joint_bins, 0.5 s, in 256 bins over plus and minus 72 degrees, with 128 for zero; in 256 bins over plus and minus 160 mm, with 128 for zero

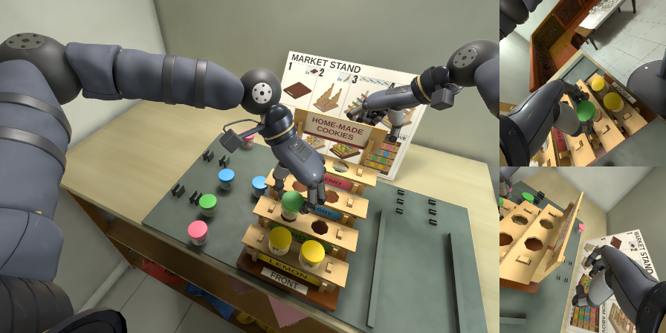R joints 90 21 -83 57 111 -68 -43, 661 -60 1000, 0 0 -100, 26 97 0, 26, tips 16 19 107, 16 75 108, 6 43 74, -10 40 66, -21 39 60. L joints 104 41 -106 109 -56 54 133, 431 59 972, -1 2 -100, 22 97 2, 38, tips 15 -19 124, 24 -72 126, 6 -72 125, -10 -42 56, -22 -42 51. Torso joints 660. Base. Head 22 46. Camera 125 31 1373, 64 26 -72, 38 -93 0

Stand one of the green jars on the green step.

128 128 128 128 128 128 128 68 128 128 128 128 128 128 128 128 128 128 128 128 128 128 128 126 129 128 128 128 127 126 62 128 128 128 128 128 128 128 128 128 128 128 128 128 128 128 128 128 128 128 128 128
